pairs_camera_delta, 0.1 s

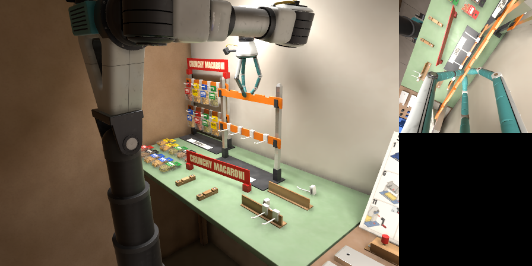R 190 -157 1167, 6 94 33, 79 -24 56, 7, tips 0 -9 200, 9 4 200, -10 4 200. Base. Camera 572, -6 -95 -32

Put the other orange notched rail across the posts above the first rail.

position x=+1 y=+1 z=+0 grip=+2 thumb thumb_x=+0 thumb_y=-3 thumb_z=-1 index index_x=+4 index_y=+2 index_z=-1 middle middle_x=-4 middle_y=+2 middle_z=-1 | base forward=+0 left=+0 turn_left=+0.0
